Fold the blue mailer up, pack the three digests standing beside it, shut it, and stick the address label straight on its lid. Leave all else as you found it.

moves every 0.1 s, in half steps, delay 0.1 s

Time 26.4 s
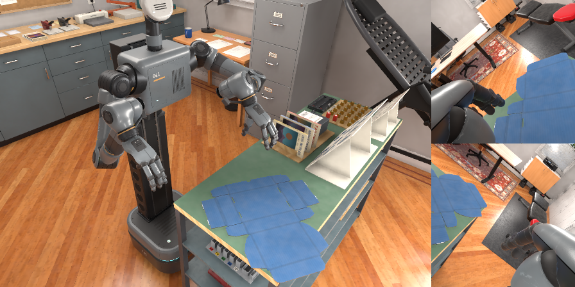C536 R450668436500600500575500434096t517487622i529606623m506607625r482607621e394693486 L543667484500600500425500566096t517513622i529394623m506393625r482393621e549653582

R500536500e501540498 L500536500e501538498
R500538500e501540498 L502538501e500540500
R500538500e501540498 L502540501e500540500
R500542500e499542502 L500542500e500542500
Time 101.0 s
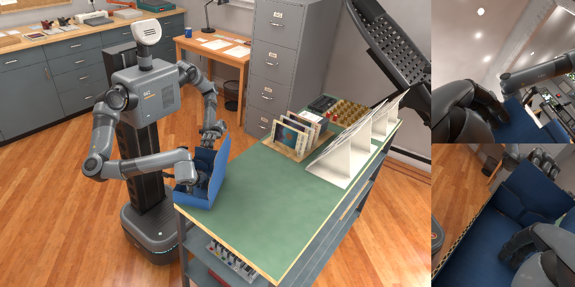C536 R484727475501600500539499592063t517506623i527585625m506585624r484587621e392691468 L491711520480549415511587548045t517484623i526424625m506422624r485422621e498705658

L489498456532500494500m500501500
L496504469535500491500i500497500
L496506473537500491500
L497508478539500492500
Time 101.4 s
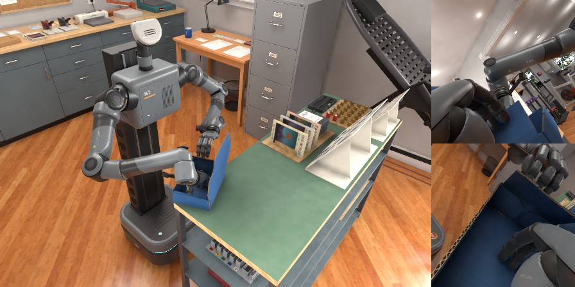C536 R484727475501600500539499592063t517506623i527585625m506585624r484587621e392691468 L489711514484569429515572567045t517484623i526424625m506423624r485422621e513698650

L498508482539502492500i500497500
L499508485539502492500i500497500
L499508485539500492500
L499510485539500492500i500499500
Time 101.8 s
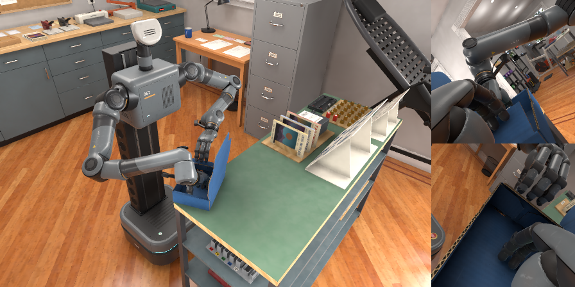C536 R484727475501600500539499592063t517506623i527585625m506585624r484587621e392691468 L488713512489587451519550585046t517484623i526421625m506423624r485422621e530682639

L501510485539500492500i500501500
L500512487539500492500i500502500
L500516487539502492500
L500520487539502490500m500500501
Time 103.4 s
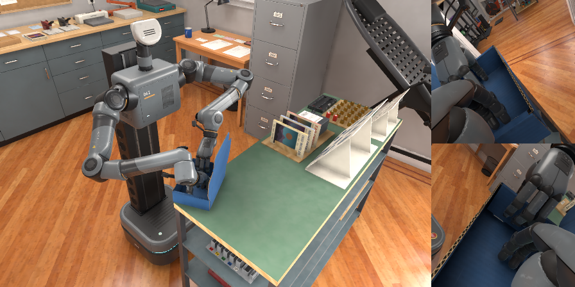C536 R484727475501600500539499592063t517506623i527585625m506586624r484587621e392691468 L491723510500600500527500596037t517478623i526425625m506422625r485426621e540664613

L526514498t500496500
L526512498
L525508496t500496500i500501500
L523504495t500497500i500501500m500500499
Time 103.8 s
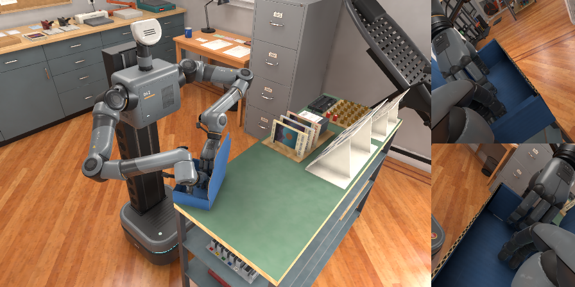C536 R484727475501600500539499592063t517506623i527585625m506586624r484587621e392691468 L496725510500600500527500596034t517474623i526424625m506422625r485425621e540663614

L523502493t500497500i500501500
L523500493t500497500i500501500
L517498493r500501500
L510498495t500497500
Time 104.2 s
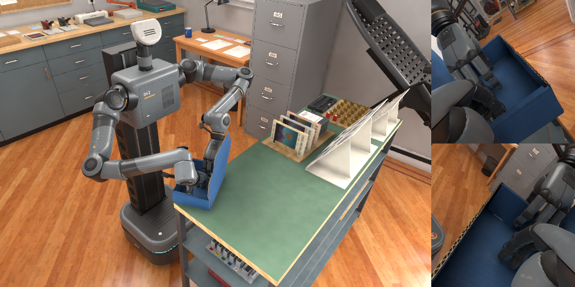C536 R484727475501600500539499592063t517506623i527585625m506586624r484587621e392691468 L499724510500600500527500596031t517470623i526424625m506422624r485424621e540662614

L506498496i500501500
L505496497t500497500
L505496497i500501500
L505496497t500497500
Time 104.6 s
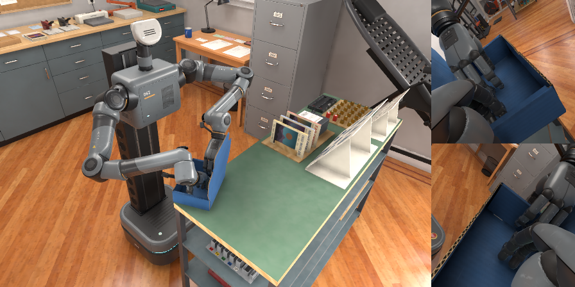C536 R484727475501600500539499592063t517506623i527585625m506586624r484587621e392691468 L499723510500600500527500596029t517467623i526423625m506422624r485424622e540662615

L505498497
L504498499t500498500r500501499
L504498499t500498500
L506498500t500498500i500501500m500500501
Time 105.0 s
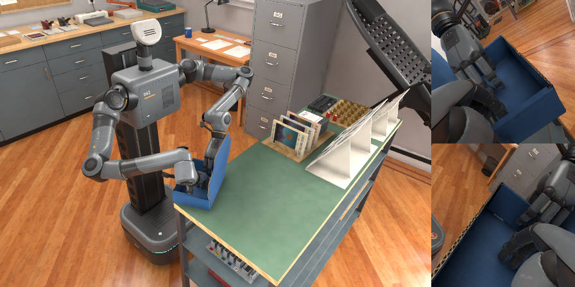C536 R484727475501600500539499592063t517506623i527585625m506586624r484587621e392691468 L499723510500600500527500596026t517465623i526423625m506422624r485423621e540661615

L506500500t500497500r500501500
Li500501500r500501500
Lt500498500m500501499r500501500
Lt500497500m500501499r500501500
L505502497
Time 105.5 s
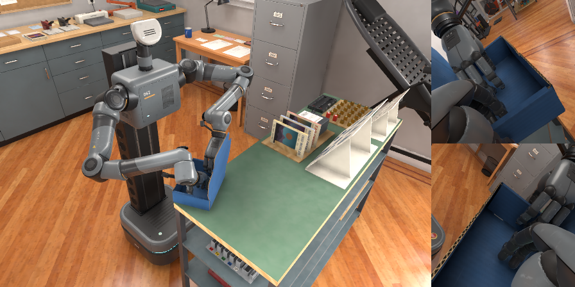C536 R484727475501600500539499592063t517506623i527585625m506586624r484587621e392691468 L499722511500600500527500596023t517461624i526421625m506420625r485422621e540661616

Lt500497500
Lt500501500
L504500495t501488495i499509498m500505499r500502499
L503498492t503475487i499518496m500509498r500504499
L501496490t505466480i498523494m500512497r500506499
L502494488t505468482i499519496m500509498
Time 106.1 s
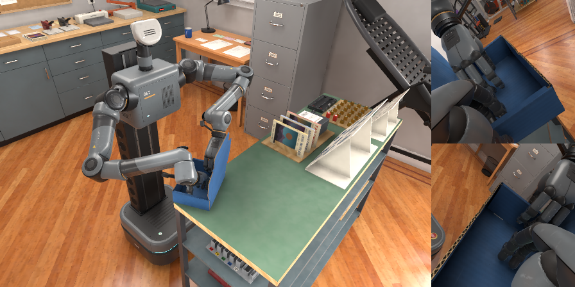C536 R484727475501600500539499592063t517506623i527585625m506585624r484587621e392691468 L499722511500600501526499596016t517457622i526426624m506424624r485424620e540661616

L502492488r500505500
L501492490
L503492492
L504494495r500505499
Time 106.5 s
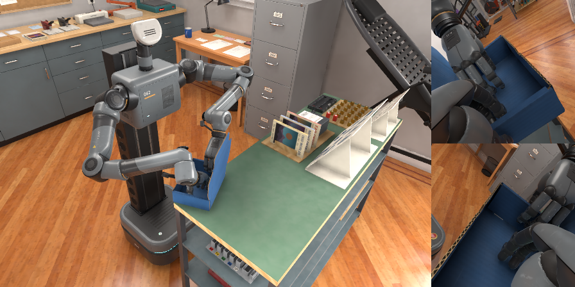C536 R484727475501600500539499592063t517506623i527585625m506585624r484587621e392691468 L499722511500600501526499596015t516457622i526427624m506425624r485425621e540661616

L503496497
L503498497498502499500
hold
hold
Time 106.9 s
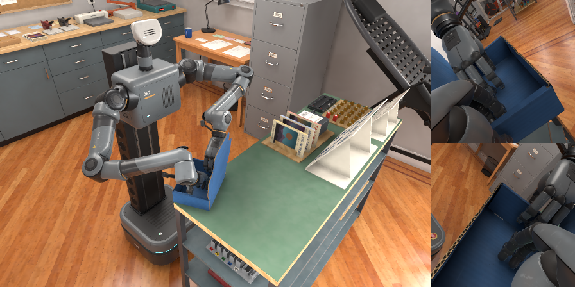C536 R484727475501600500539499592063t517506623i527585625m506586624r484587621e392691468 L500722511500600500527500596014t516457622i526427624m506425624r485426621e540661616

hold
hold
hold
hold
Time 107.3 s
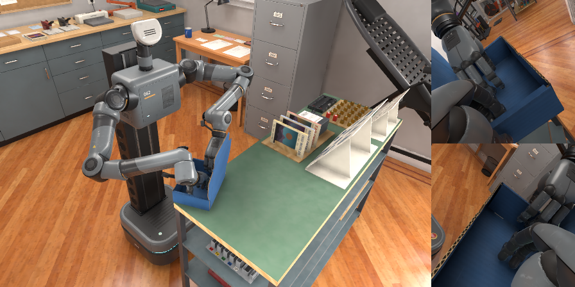C536 R484727475501600500539499592063t517506623i527585625m506586624r484587621e392691468 L500722511500600500527500596013t516456622i526428624m506426624r485426621e540661617

Lt507468482i499518495m500508498r500505499
hold
hold
hold
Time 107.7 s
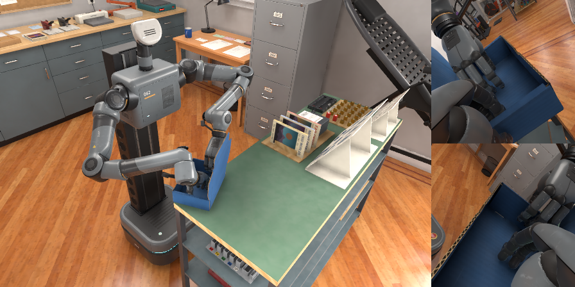C536 R484727475501600500539499592063t517506623i527585625m506585624r484587621e392691468 L500722512500600500527500596009t517454622i526430624m506429623r485428620e540661617

Lt506469483i499516496m500506499r500504499
Lm500505499r500503500
R496526499499502502500
R493510502499506502500 L501494492r500503500
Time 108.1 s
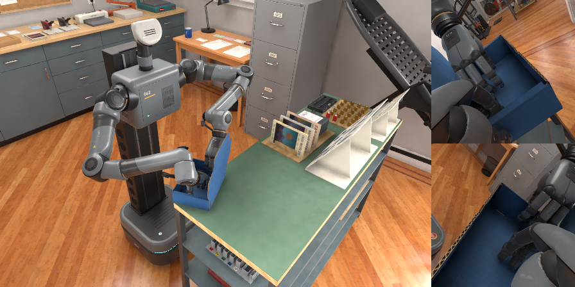C536 R484727475500600500540499592063t517505623i527584625m506585624r484587621e392691468 L500722512500600500527500596004t517452622i525433624m506431623r485430620e540661617

R493486502499508502500 L503494491499502502500r500504499
R504454495498510499500i500502500 L518494483500506500500
R522426486498516499500 L537500477500510500500i499516495m500506498
R537420483501524498500 L561502464500518500500t506473484
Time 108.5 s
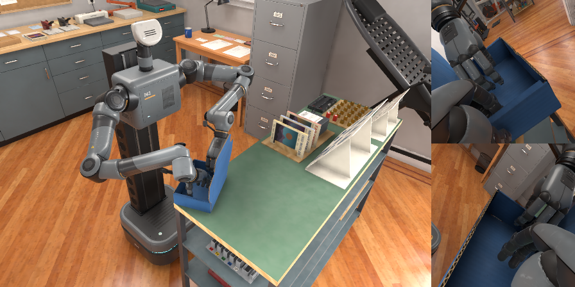C536 R485718474500600500548500588061t517508623i527585625m506586624r484587621e392689467 L504721508500600499532501595004t517451621i525432624m506430623r485430620e540659615

R546432482503534497500i500501500 L580504451500522500500
R545456492504550493500 L585502442500524500500
R542476508508564490500 L584500440500524500500
R542486520506570487500 L581498441500524500500
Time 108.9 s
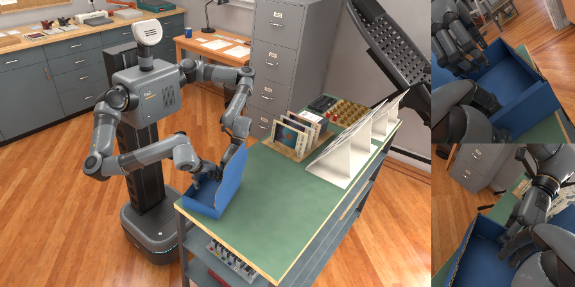C536 R494708472503600502571496570062t517508623i527586625m506586624r484587621e394687466 L520722498499600499546501589004t517451621i525432624m506430623r485430620e540658608

R548490527506570487500 L581500443501524498500
R556492529506572487500 L583502441499524497500e478514410
R559494531505568485500 L579502442498522499500e468510407
R559498539503560484500 L563504452498518499500e464508414
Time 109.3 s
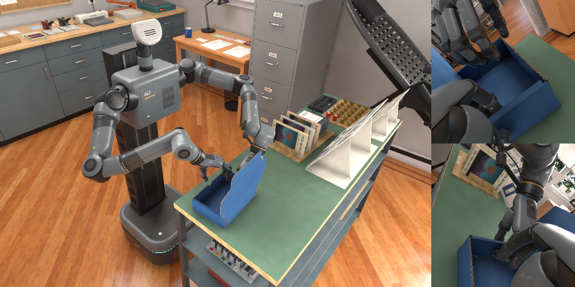C536 R507706478515599502597485518062t517508623i527586625m506586624r484587621e393693469 L539722483499600499563501578004t517451621i525432624m506430623r485430620e535662585

R554504548501550484500 L542506468501512498500
R550512559499536483500 L523504487
R549522567498526482500 L509500499499500497500
R550530570498522482500 L504500501t505474485i499516495m500507498
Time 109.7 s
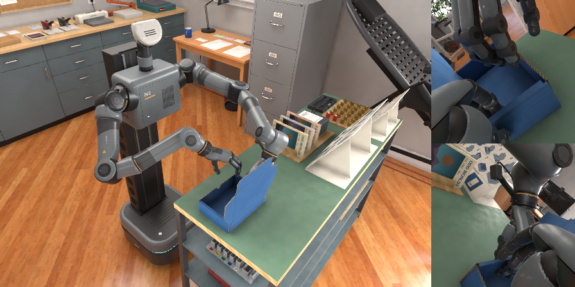C536 R519708490526596497596473489062t517508623i527586625m506586624r484587621e401703477 L544722479499600499567501574004t517451621i525432624m506430623r485430620e530663576

R548528563497516484500
R530518537499508491500
R507506511499502496500
hold
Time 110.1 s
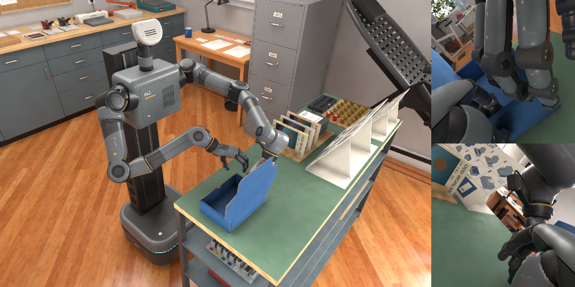C536 R526711498533594494592466482062t517508623i527586625m506586624r484587621e407708484 L545722479499600499567501574004t517451621i525432624m506431623r485430620e530663576

R498500499
hold
hold
L499500504
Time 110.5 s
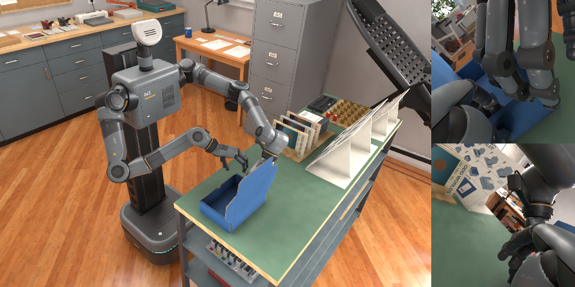C536 R526711498534594493592466482062t517508623i527586625m506586624r484587621e406709484 L545722479499600499567501574004t517451621i525432624m506431623r485430620e530663576

R500502500 L498498506
hold
L499500502i499517495m500509497r500505499
hold
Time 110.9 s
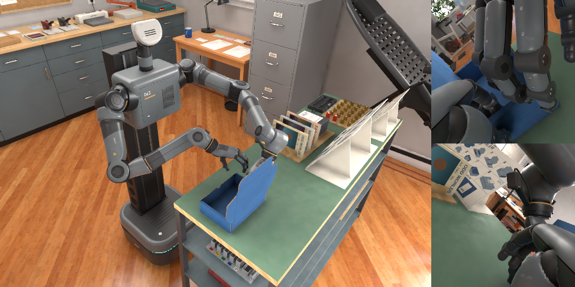C536 R526711498534594493592466482062t517508623i527586625m506586624r484587621e406709484 L545722480499600499567501574004t517451621i525431624m506431623r485430620e531663577

hold
R491512495500498500500
R484526492500494500500
R487532494
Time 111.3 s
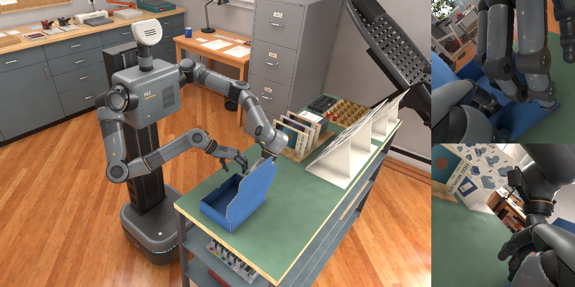C536 R524714497534594494593466484062t517508623i527586625m506586624r484587621e403709484 L545722480499600499567501574004t517451621i525432624m506431623r485431620e531663577

R494530498
R500526500 L500506500
R500528500501500503500r500499500 L500510500
R500530500r500498500 L500516500
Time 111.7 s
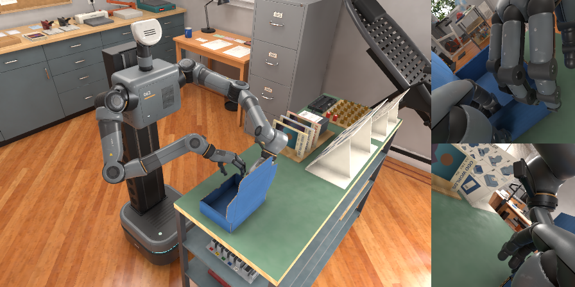C536 R523717497536593493592464485062t517508623i527586625m506586624r484589620e401711485 L544723480500600499567501574004t517451621i525432624m506431623r485431620e531663577

R503534499 L500520500t505474487i499517495r500505498
Rr501494501
L501520498
Rr501492502
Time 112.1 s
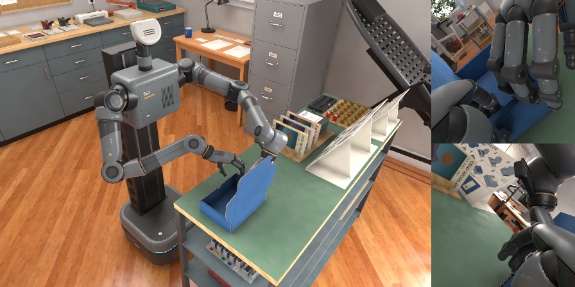C536 R523718497537592491591462485062t517508623i527586625m506586624r483591620e400711486 L544723480500600498567502574003t517451622i525432624m506431623r485431620e531663577

Rr501491502
Rt500499500r501490502 Lt504480490i499513497m500507498r500503499
R505530497r501489502 L500518500t501493497i500504499m500502499r500501500
R505532497r501489502 L501514503500500500500t500501500i500499500m500499500r500499500
Rr501488502 L501510503t500501500i500499500m500499500r500499500
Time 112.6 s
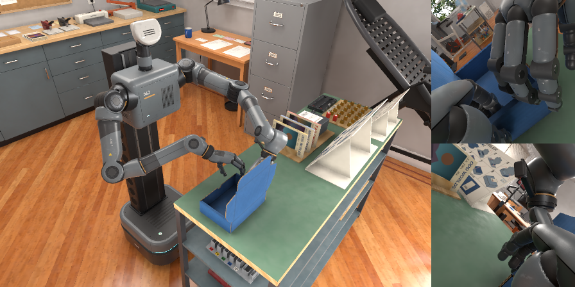C536 R523718497538592491591461486062t517507623i527586625m506586624r484590620e400712486 L544723480500600497567502574006t516452622i526430624m506430623r485430620e531664578

Rr501488502 L500504500t500502500i500498500m500498500r500498500
Rr501488501 L496498492t500502500i500498500m500498500r500497500
Rr501487501 L492494485t501508500i501494500m500494500r499494500
Rr501487501 Lt501518500m500494501r499494500
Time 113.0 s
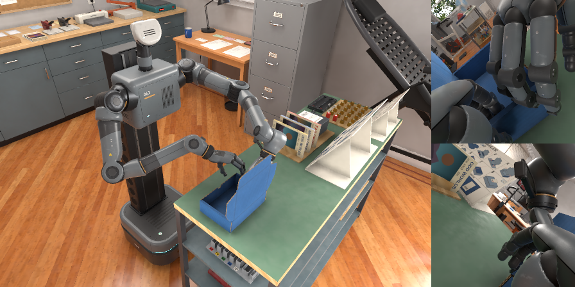C536 R523718497538592491591461486062t517507623i527586625m506586624r484589621e400712486 L543722479500600498567502574015t516459623i526427624m506427623r485427620e531663577

R503530499r501486501 L501498492t501521499m500496501r500497501
R503510499 L503498497t501518499i500501500m500500501r500500501
R503486499 L505494497t500507500i500503500m500502500r500503501
R503466499r501486499 L504474499t500500501i500504500m500504500r500504500
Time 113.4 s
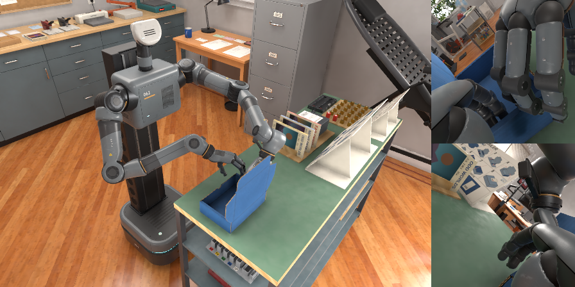C536 R524717497535593493592464485062t517507623i527586625m506586624r484582622e401711485 L543721478500600498567502574038t517479623i526425624m506424624r485424621e531663577

R497452495504498506500 L502448501t500497501i500504500m500504500r500504500
R477454473503492509500r499506499 L497432501i500504500m500505500r500504500
R458464450502486513500r499511500 L499428504i500504500m500504500r500504500e507466511
R450474437504484514500 L502434518497496501500i500502500m500503500e519462532
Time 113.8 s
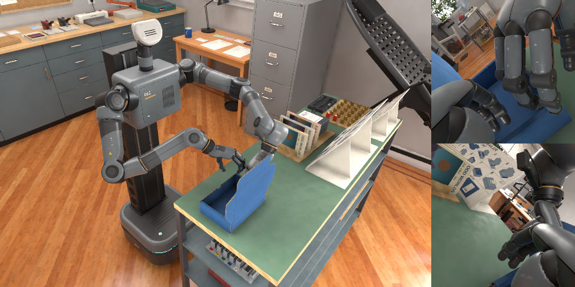C536 R520709493530595496594469488062t517507623i527586625m506586624r485578621e402707481 L543710479500600498567502574031t517476624i526429624m506429624r485429621e532659578

R448474434504484512500 L508444539497490501500e528468560
R443472443506488508500r500502500 L514454572496484501500
R439472450508494501500 L515462598493478502500
R436472453511500493500 L516466609493476502500
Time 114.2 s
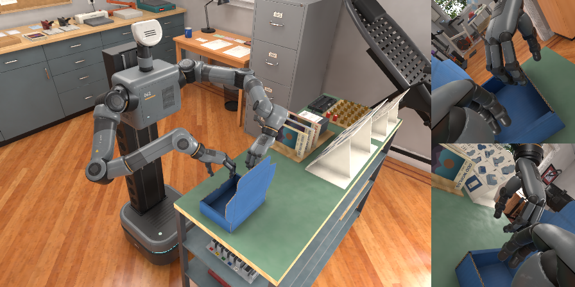C536 R508703480524597502597476497062t517507623i527586625m506586624r484585621e392698472 L545698489500600495560504580029t517476624i526431624m506431624r485431621e538652591

R432472452513504487500 L515466611495474503500
R429472453513506486500 L514468608495474503500
R430474451513506486500 L517468607495474503500e479460626
R431474454515504486500 L518470609495476503500
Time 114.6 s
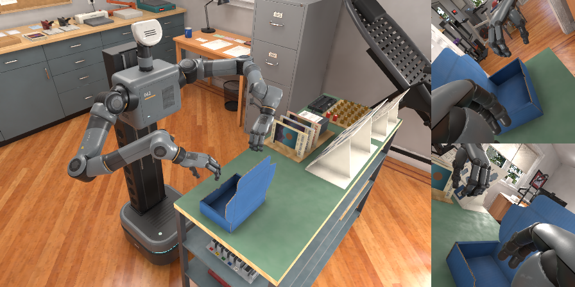C536 R494697470533594510594467492062t517507623i527586625m506586624r484586621e375696474 L548691513501599489543509590029t517476624i526431624m506431624r485431621e540648621

R431472454515504488500 L520470608496478501500
R431472454513506487500 L529478603497486501500
R430474451513506486500 L541486596499498502500
R432476452515506486500 L555498588504514501500
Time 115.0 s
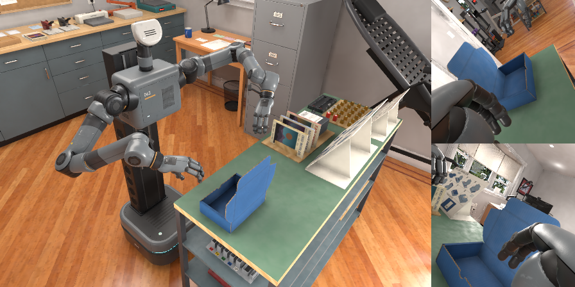C536 R477690459545587519589457484062t517507623i527586625m506586624r484586621e358696482 L555685538502599486531513594029t517476624i526431624m506431624r485431621e529638648

R434476452515506486500 L567508582508526501500
R432476452515504488500 L579518577513536500500
R437476455515504488500 L583524574515542501500e525522464
R461486472 L583526572515546501500e532524448
